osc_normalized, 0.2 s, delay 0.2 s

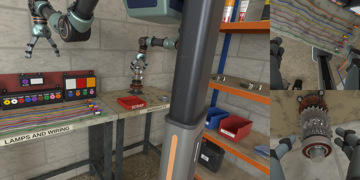R 495 -505 208, 26 -12 -96, 52 85 4, 81, tips 0 -49 146, 12 49 147, -12 49 147. L 608 186 339, 0 0 -100, 0 -100 0, 126, tips 0 75 145, 12 -74 147, -12 -74 147. Base. Camera -284 598 449, 56 -77 -30, -80 -60 6

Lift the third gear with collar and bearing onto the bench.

[0.001, 0.001, -0.003, 0.000, 0.000, 0.000, 0.14, 0.000, -0.010, -0.002, 0.000, -0.001, -0.003, 0.000, 0.000, 0.000, 0.000, 0.000, 0.000, 0.000, 0.000, 0.000, -1.00, 0.000, 0.000, 0.000, 0.000, 0.000, 0.000, 0.000, 0.000, 0.000, 0.000, 0.000, 0.000]
